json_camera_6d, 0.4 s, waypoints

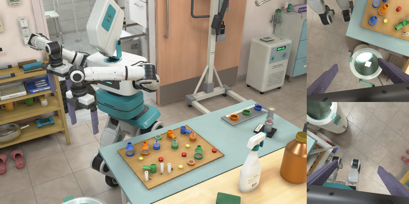R -493 -47 1721, 2 87 50, -82 -27 51, 128. L -309 109 1433, 2 87 50, 82 27 -51, 128. Base. Camera 1030, -2 -87 -50
{"right": {"position": [-0.493, -0.047, 1.721], "rotation": [-0.575, 0.418, -0.703, -0.818, -0.268, 0.509], "gripper": 0.128}, "left": {"position": [-0.309, 0.109, 1.433], "rotation": [0.575, -0.417, 0.704, 0.818, 0.272, -0.508], "gripper": 0.128}, "base": [0.000, 0.000, 0.000]}

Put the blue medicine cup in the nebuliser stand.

{"right": {"position": [-0.493, -0.047, 1.721], "rotation": [-0.575, 0.417, -0.704, -0.818, -0.269, 0.509], "gripper": 0.128}, "left": {"position": [-0.308, 0.109, 1.433], "rotation": [0.576, -0.417, 0.704, 0.817, 0.272, -0.508], "gripper": 0.128}, "base": [0.000, 0.000, 0.229]}
